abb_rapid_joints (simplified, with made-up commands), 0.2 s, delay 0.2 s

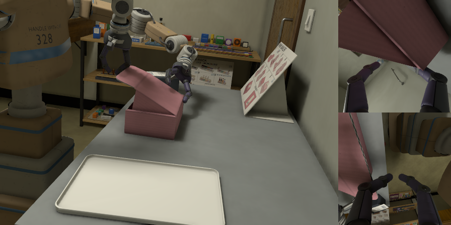R joints 118 -1 -97 96 -61 30 19, 302 39 935, -15 26 -95, -99 3 16, 12, tips 0 -12 144, 0 17 146. L joints 85 30 -106 60 -12 55 23, 519 80 884, -2 -93 -36, 67 26 -70, 73, tips 0 48 146, 0 -42 146. Torso joints 407. Base. Camera 641 -1088 1212, -11 94 -33, 98 15 10
T_ROB_R: MoveAbsJ [118.3,-1.1,-96.8,95.8,-61.5,29.9,18.9], v10, fine, tool0;
T_ROB_R: g_MoveTo 12.2;
T_ROB_R: Set_thumb [0.0,-12.0,144.1];
T_ROB_R: Set_index [0.0,16.8,146.4];
T_ROB_L: MoveAbsJ [85.0,29.5,-105.6,60.2,-12.3,54.9,22.6], v10, fine, tool0;
T_ROB_L: g_MoveTo 73.4;
T_ROB_L: Set_thumb [0.0,47.6,145.5];
T_ROB_L: Set_index [0.0,-42.4,146.3];
Set_torso [407.1];
Set_base [0.0,0.0,0.0];

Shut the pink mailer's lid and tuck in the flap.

T_ROB_R: MoveAbsJ [116.0,-6.6,-101.3,113.5,-61.6,-2.8,31.8], v400, fine, tool0;
T_ROB_R: g_MoveTo 23.5;
T_ROB_R: Set_thumb [0.0,-23.5,147.1];
T_ROB_R: Set_index [0.0,17.0,146.3];
T_ROB_L: MoveAbsJ [84.9,29.5,-105.6,60.5,-12.5,55.0,22.9], v20, fine, tool0;
T_ROB_L: g_MoveTo 59.9;
T_ROB_L: Set_thumb [0.0,40.6,146.5];
T_ROB_L: Set_index [0.0,-42.7,146.4];
Set_base [0.2,0.0,0.0];
